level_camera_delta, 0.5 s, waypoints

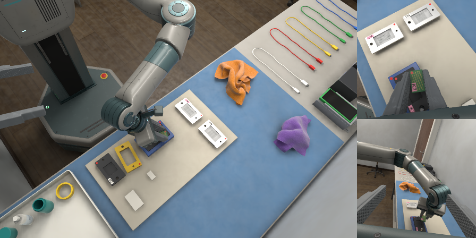R -303 515 307, 88 21 42, 45 -12 -88, 128. L -3 815 323, 43 89 15, 33 0 -94, 27. Camera 894, 6 90 42, 100 -7 0

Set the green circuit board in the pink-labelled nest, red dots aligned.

R500500500500500500500 L474505508499457500497
